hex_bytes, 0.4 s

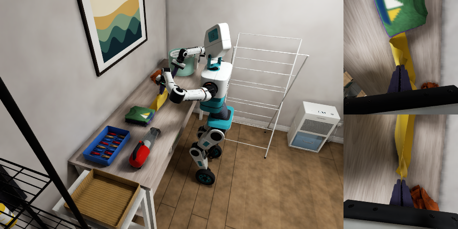R 4 973 1812, -39 91 -12, -88 -33 33, 2. L -92 930 1461, -19 92 34, -84 -34 43, 2. Base. Camera 1111, 0 62 78, 100 0 0

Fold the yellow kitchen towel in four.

7FF68185F8B379182DFBA8045EE8AA8BF84B7C6FBD800800800
